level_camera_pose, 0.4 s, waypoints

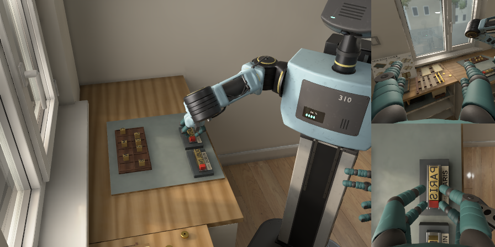R 24 970 1306, -12 92 39, 98 4 21, 24, tips 19 -21 131, 19 19 131, -19 19 131, -19 -19 131. L 408 662 639, -99 7 8, 9 15 99, 112, tips 19 66 131, 19 -66 131, -19 -66 131, -19 66 131. Base. Camera 1039, 0 58 81, 100 0 0
R506743576488592539598504521024t500500500i500500500m500500500r500500500 L602666410401507508509515599112t500500500i500500500m500500500r500500500 B500500500

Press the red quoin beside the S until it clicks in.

R506744576490592539598502520028t500499500i500503500m500503500r500497500
